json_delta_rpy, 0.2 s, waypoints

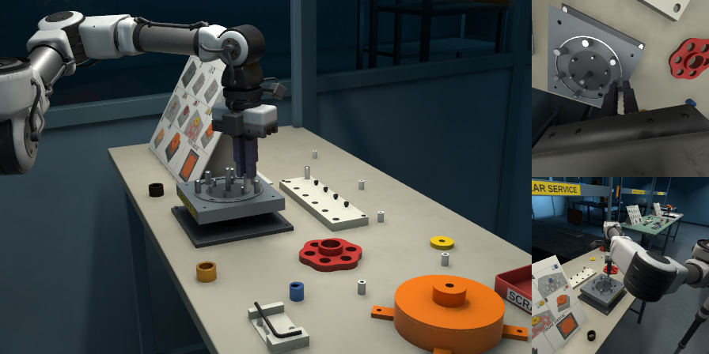R 647 64 121, 0 0 -100, 56 -83 0, 11. Base. Camera 266 -966 490, 36 87 -33, 92 -39 -3

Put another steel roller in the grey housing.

{"arm": {"position": {"x": -15.8, "y": 5.3, "z": -7.2}, "rotation": {"roll": -0.1, "pitch": 0.3, "yaw": 0.0}, "grip": 0.06}, "base": {"forward": -0.2, "left": -0.1, "turn_left": 0.0}}
